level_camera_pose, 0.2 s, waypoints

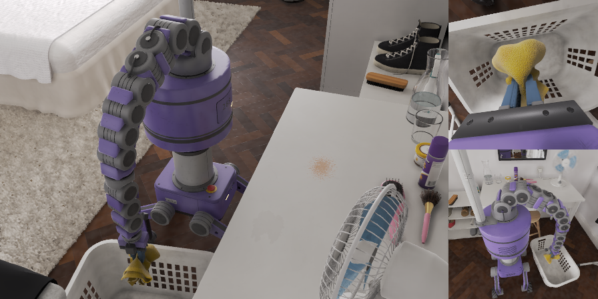R -368 1307 982, 1 100 0, 99 -1 -16, 16. Base. Camera 1678, -3 64 77, 100 4 0
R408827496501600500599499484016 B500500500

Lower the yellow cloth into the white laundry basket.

R408831496501600500598499482008
